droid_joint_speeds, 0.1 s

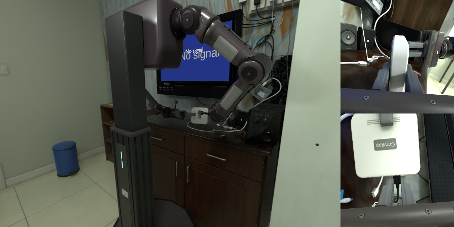R joints 12 52 -78 93 35 12 -42, 446 -121 892, 77 60 -21, 20 8 98, 12. L joints 31 34 -98 71 32 39 -117, 418 -15 881, 34 -94 0, -92 -33 21, 27. Torso joints 861. Base. Camera -547 -613 1145, 74 63 -22, 64 -77 -2

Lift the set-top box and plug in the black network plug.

[-0.01, 0.00, 0.01, 0.02, 0.02, -0.03, 0.00, 0.80, 0.00, 0.00, 0.00, 0.00, 0.00, 0.00, 0.00, 1.00, 0.000, 0.000, 0.000, 0.00]
